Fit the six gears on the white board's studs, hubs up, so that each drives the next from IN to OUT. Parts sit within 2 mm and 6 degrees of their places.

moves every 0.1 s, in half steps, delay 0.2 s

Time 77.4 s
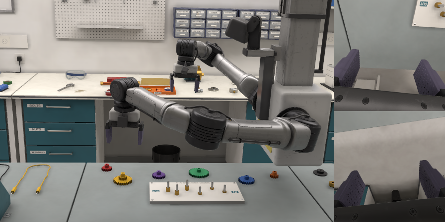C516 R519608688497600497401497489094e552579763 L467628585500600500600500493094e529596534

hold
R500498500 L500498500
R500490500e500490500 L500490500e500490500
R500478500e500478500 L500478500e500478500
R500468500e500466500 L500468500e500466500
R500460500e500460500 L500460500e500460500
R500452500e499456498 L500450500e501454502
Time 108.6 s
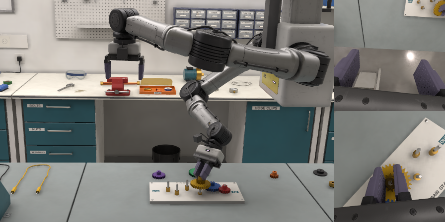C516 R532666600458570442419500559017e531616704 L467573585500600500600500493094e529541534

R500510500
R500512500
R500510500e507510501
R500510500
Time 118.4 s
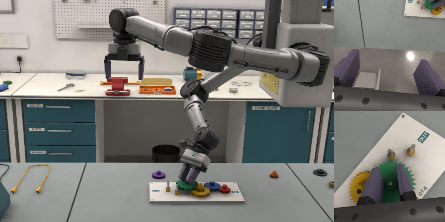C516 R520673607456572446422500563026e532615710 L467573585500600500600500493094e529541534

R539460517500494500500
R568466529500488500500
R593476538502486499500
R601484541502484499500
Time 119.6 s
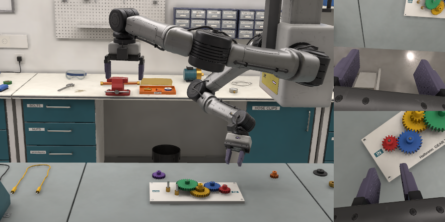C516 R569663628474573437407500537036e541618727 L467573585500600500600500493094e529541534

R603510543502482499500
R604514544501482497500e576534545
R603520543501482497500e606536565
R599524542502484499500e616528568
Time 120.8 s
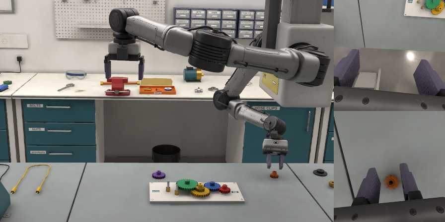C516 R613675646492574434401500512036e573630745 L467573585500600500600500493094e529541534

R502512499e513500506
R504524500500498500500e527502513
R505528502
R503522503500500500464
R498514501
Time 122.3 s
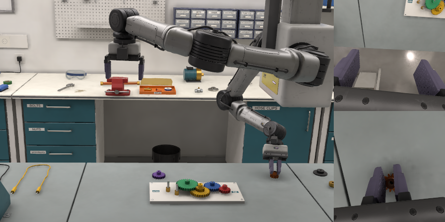C516 R613680646492574434401500512017e577631747 L467573585500600500600500493094e529541534

R433440469500518500500
R412446458500524500500
R404456454500526500500
R400466454500526500500
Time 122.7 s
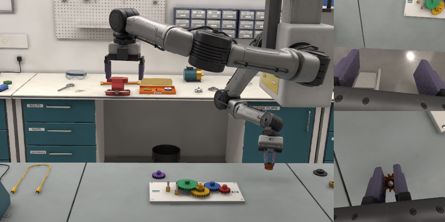C516 R603668641486575435402501522017e574631745 L467573585500600500600500493094e529541534

R397472453499526503500
R396478451499528503500
R396482451500530500500
R397486453500530500500
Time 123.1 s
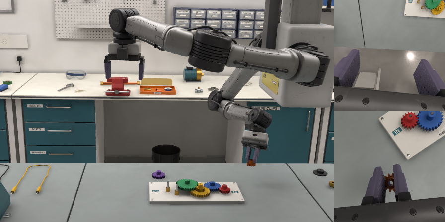C516 R582661631473574438408500540017e565632737 L467573585500600500600500493094e529541534

R397488453500530500500
R395492454500530500500
R395494454500530500500
R397494453501528502500
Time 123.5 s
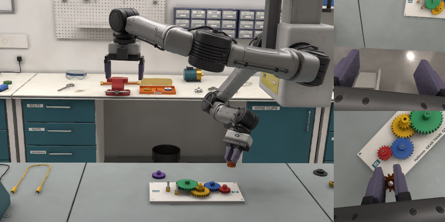C516 R560659621461575446419501559017e557633726 L467573585500600500600500493094e529541534

R397496453501528502500
R397500453498528501500
R397504453498528501500
R398510455500526500500
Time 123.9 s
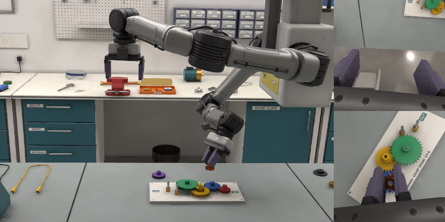C516 R538658611450575455433500575017e550632714 L467573585500600500600500493094e529541534

R402514455500522500500e484496438
R415520461500518500500
R434526470500516500500
R461528483
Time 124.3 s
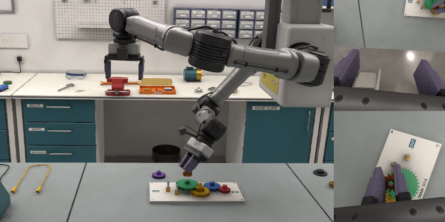C516 R517660602443575465448501585017e546631701 L467573585500600500600500493094e529541534

R487526494
R500516500501500502500
R503506501
hold
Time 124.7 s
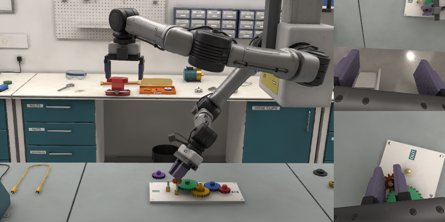C516 R510665598442575468453501588017e545631695 L467573585500600500600500493094e529541534

hold
hold
R500504500
R498508501500502500500
R498510501
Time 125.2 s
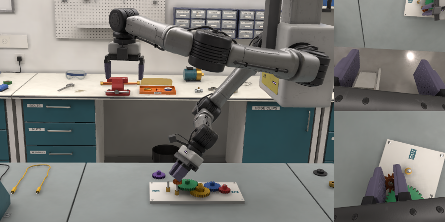C516 R510666598441574468453500588017e545631694 L467573585500600500600500493094e529541534

R500510500
R502510499
R500512500
R500512500
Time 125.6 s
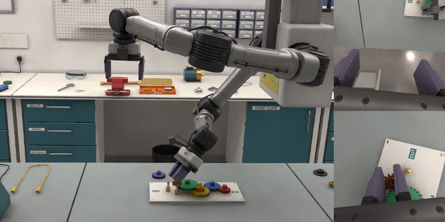C516 R510667599441574469454500589017e546631694 L467573585500600500600500493094e529541534

R500510500
R500510500
R500510500
R500510500
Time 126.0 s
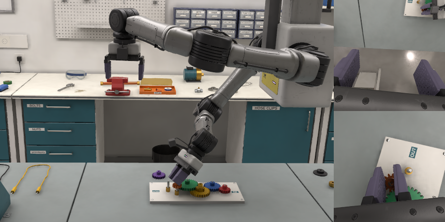C516 R510670599441574469454500589017e546632694 L467573585500600500600500493094e529541534

R499510498
R499510498
R500510500
R500508500
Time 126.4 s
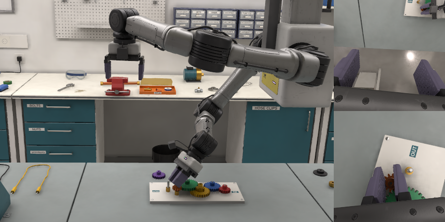C516 R510672599441574469454500589017e547632694 L467573585500600500600500493094e529541534

R500504500500500500510
R499502498500500500509
hold
hold
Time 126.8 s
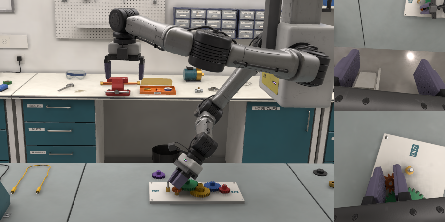C516 R510674599441574469454500589017e547633694 L467573585500600500600500493094e529541534

R500500500
hold
hold
hold
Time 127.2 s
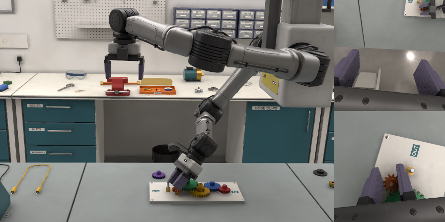C516 R510674598441574469454500589026e548633694 L467573585500600500600500493094e529541534

R498480501500500500510
R497460508
R487450531500498500500
R476454557498496501500
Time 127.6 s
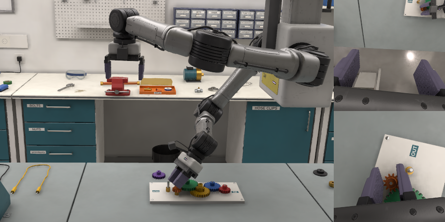C516 R510671599441574469454500589026e547633694 L467573585500600500600500493094e529541534

R466468582499494503500
R462484593499494503500
R460500598499494503500e502476596
R460510598499494503500e509476593
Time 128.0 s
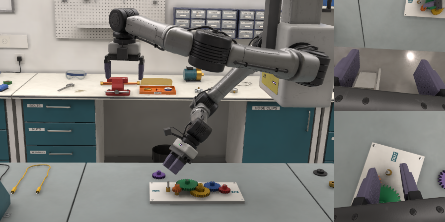C516 R504663612441573466451500587036e543628706 L467573585500600500600500493094e529541534

R463522595500494500500e513476585
R464532588500494500500
R472540569499494503500
R481542549
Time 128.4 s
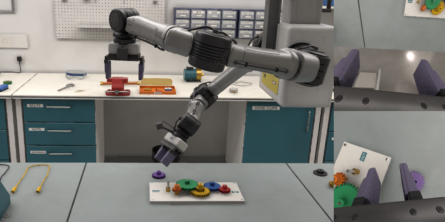C516 R496666632442573463447500585036e544623725 L467573585500600500600500493094e529541534

R491536525
R497526508
R500514500
hold
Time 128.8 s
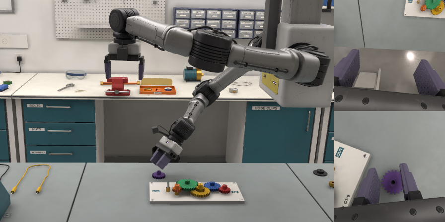C516 R492673641442572462445500584036e547621733 L467573585500600500600500493094e529541534

hold
hold
R500512500
R501524502
R503526501
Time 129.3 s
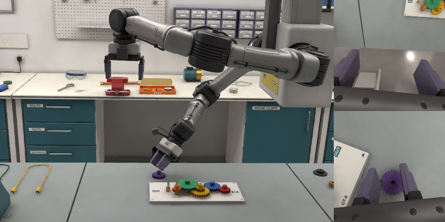C516 R492675641442572462445500584036e548622733 L467573585500600500600500493094e529541534

R503520501500500500464
R500514500
hold
R499502498
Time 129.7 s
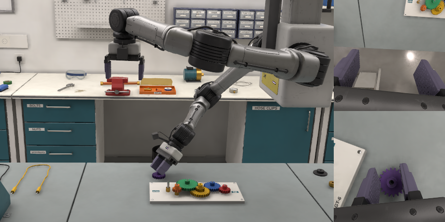C516 R493680641442572462445500584036e549624732 L467573585500600500600500493094e529541534

hold
R500500500
hold
hold
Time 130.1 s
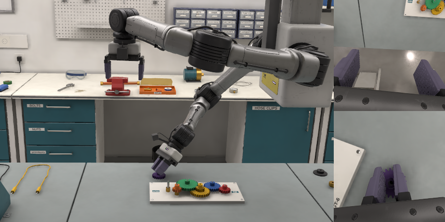C516 R493680641442572462445500584016e549624731 L467573585500600500600500493094e529541534

hold
R501480497500496500500
R503458490500490500500
R507440474500478500500
R512436454500468500500
R516444438500462500500
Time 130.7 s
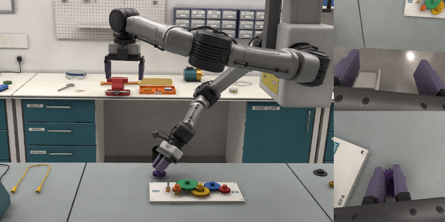C516 R493676640443572460443500582016e547622733 L467573585500600500600500493094e529541534

R518458428499462498500
R521470425499462498500
R523476424500462500500e458472454
R524484421500462500500e461476447
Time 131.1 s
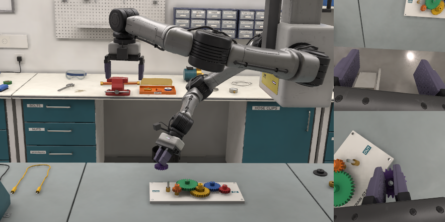C516 R496665628455572447424500565016e538613730 L467573585500600500600500493094e529541534

R524494419500464500500
R521504425500468500500
R518514437500474500500e462464438
R510520461500484500500e474474457
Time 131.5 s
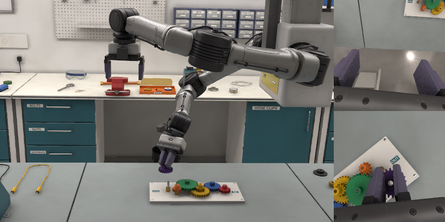C516 R501661612471572437409500542016e529608719 L467573585500600500600500493094e529541534

R505520485e492494480
R504514499
hold
R498500501
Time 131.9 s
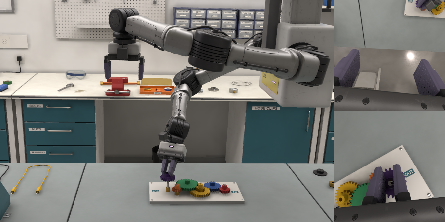C516 R503665603479572434405500530016e524604709 L467573585500600500600500493094e529541534

hold
hold
hold
hold
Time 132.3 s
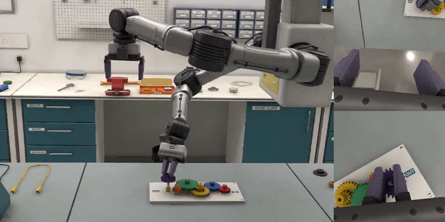C516 R504666603479572434405500530016e524604709 L467573585500600500600500493094e529541534

R501502502
hold
R501504502
R500506500
R500510500
R500510500
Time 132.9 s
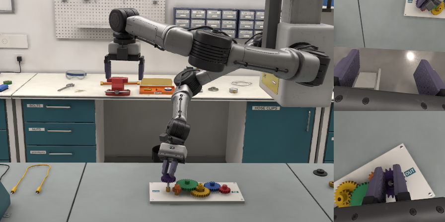C516 R504666603479572434405500530016e524604710 L467573585500600500600500493094e529541534

R500510500
R500510500
R500510500
R500510500
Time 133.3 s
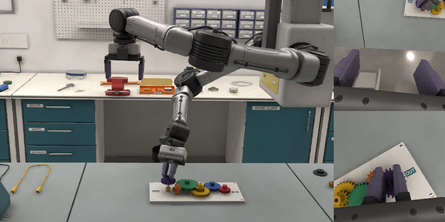C516 R504668603479572434405500530016e525605709 L467573585500600500600500493094e529541534

R500510500
R500510500e497496497
R501510502e493492494
R500510500e496494495
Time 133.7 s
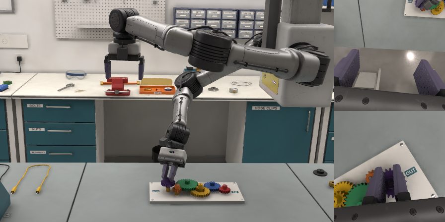C516 R504670603479572434405500530016e525606708 L467573585500600500600500493094e529541534

R500512500e500500496
R500510500e501502497
hold
R500502500500500500510
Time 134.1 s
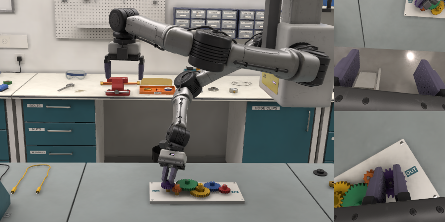C516 R504673603479572434405500530016e525605707 L467573585500600500600500493094e529541534

hold
hold
hold
hold
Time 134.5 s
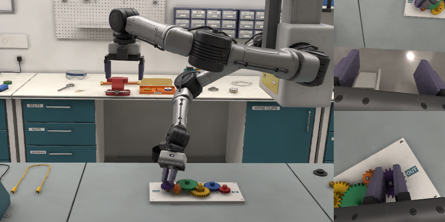C516 R504673603479572434405500530017e525606707 L467573585500600500600500493094e529541534

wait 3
R501476502
R500450506500500500540
R504426520500500500540
R510412535500500500540
